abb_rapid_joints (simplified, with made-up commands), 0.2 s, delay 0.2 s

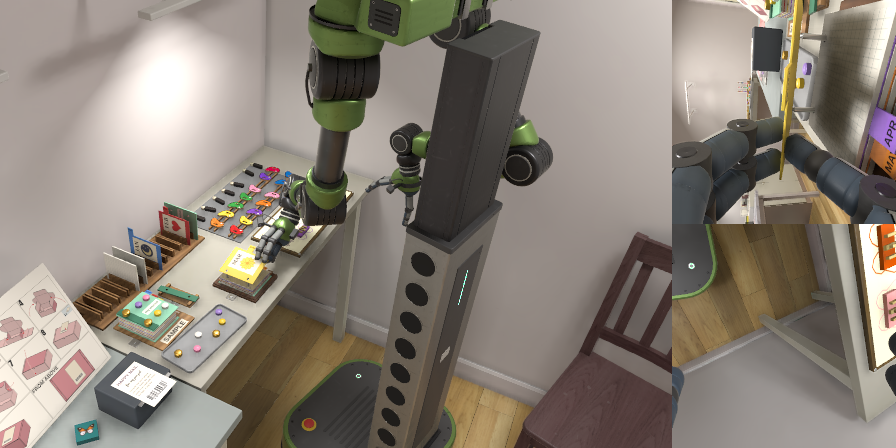R joints 0 -48 132 0 -100 0, 190 -222 129, 41 0 -91, 91 0 41, 126, tips 0 -75 146, 12 74 147, -12 74 147. L joints -40 6 63 -22 -101 145, 327 175 75, -23 95 -19, 4 -19 -98, 0, tips 0 8 145, 12 -7 146, -12 -6 146. Torso joints 773. Base. Camera -586 1140 1179, 47 -66 -59, -78 -62 8
T_ROB_R: MoveAbsJ [-0.1,-48.0,131.8,-0.1,-99.8,0.1], v10, fine, tool0;
T_ROB_R: g_MoveTo 126.1;
T_ROB_R: Set_thumb [0.0,-74.9,145.6];
T_ROB_R: Set_index [11.5,73.7,146.7];
T_ROB_R: Set_middle [-11.5,73.7,146.7];
T_ROB_L: MoveAbsJ [-39.8,6.2,62.6,-22.3,-100.8,145.3], v10, fine, tool0;
T_ROB_L: g_MoveTo 0.0;
T_ROB_L: Set_thumb [0.0,7.5,144.7];
T_ROB_L: Set_index [11.5,-6.8,145.9];
T_ROB_L: Set_middle [-11.5,-6.4,146.3];
Set_torso [773.3];
Set_base [0.0,0.0,0.0];

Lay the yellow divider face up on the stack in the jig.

T_ROB_R: MoveAbsJ [-0.1,-48.0,131.8,-0.1,-99.9,0.2], v10, fine, tool0;
T_ROB_R: Set_index [11.5,73.6,146.8];
T_ROB_R: Set_middle [-11.5,73.6,146.8];
T_ROB_L: MoveAbsJ [-39.4,5.9,61.9,-21.1,-97.8,145.6], v30, fine, tool0;
T_ROB_L: Set_thumb [0.0,0.5,141.2];
T_ROB_L: Set_index [11.5,-1.6,143.2];
T_ROB_L: Set_middle [-11.5,0.1,143.8];
